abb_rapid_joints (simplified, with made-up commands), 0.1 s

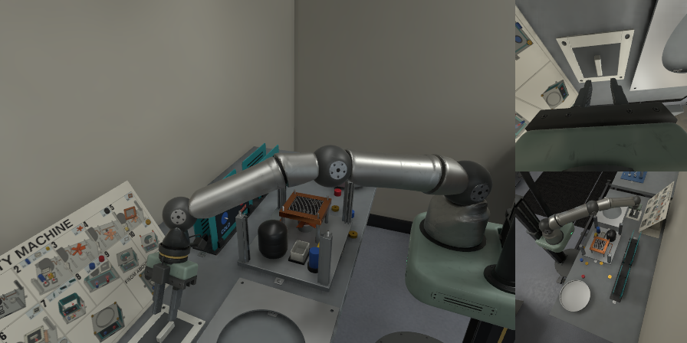R joints -33 71 14 36 10 58 123, 618 544 72, 1 45 -89, -100 1 0, 34. Torso joints 510. Base. Camera 174 906 671, 42 -79 -44, -90 -44 -5
MoveAbsJ [-33.3,70.7,14.1,35.8,9.5,57.8,122.7], v10, fine, tool0;
g_MoveTo 34.1;
Set_torso [510.1];
Set_base [0.0,0.0,0.0];

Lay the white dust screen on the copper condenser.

MoveAbsJ [-33.4,71.2,14.1,35.2,9.5,57.9,122.6], v30, fine, tool0;
